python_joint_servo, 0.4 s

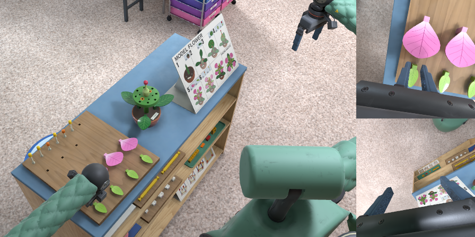R joints 37 102 -12 111 -71 110 -160, 494 -651 429, 0 0 -100, 0 100 0, 110. L joints 89 66 -101 137 69 -82 -89, 564 274 66, 20 6 -98, 30 -95 0, 24. Torso joints 616. Camera -77 450 1293, 48 -42 -77, -60 -80 5
right.servo_j([0.652, 1.777, -0.210, 1.945, -1.235, 1.917, -2.795])
right.gripper.move(0.110)
left.servo_j([1.561, 1.144, -1.766, 2.386, 1.201, -1.432, -1.552])
left.gripper.move(0.024)
torso.move(0.616)

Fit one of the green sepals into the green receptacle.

right.servo_j([0.651, 1.776, -0.209, 1.945, -1.236, 1.917, -2.795])
left.servo_j([1.556, 1.144, -1.768, 2.385, 1.194, -1.429, -1.550])
